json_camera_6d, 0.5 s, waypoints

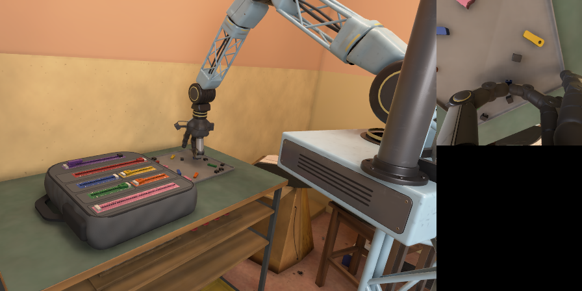R -98 45 1262, -12 91 39, -29 -41 86, 0, tips 0 -12 158, 30 107 170, 0 8 161, -30 111 168. Base. Camera 1184, 9 -95 -30
{"arm": {"position": [-0.098, 0.045, 1.262], "rotation": [-0.950, 0.005, -0.312, -0.286, -0.414, 0.864], "gripper": 0.000, "thumb": [0.000, -0.012, 0.158], "index": [0.030, 0.107, 0.170], "middle": [0.000, 0.008, 0.161], "ring": [-0.030, 0.111, 0.168]}, "base": [0.000, 0.000, 0.000]}

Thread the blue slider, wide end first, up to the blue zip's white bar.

{"arm": {"position": [-0.121, -0.032, 1.182], "rotation": [-0.950, 0.005, -0.312, -0.286, -0.415, 0.864], "gripper": 0.000, "thumb": [0.000, -0.006, 0.154], "index": [0.030, 0.096, 0.176], "middle": [0.000, -0.002, 0.155], "ring": [-0.030, 0.101, 0.174]}, "base": [0.000, 0.000, 0.000]}
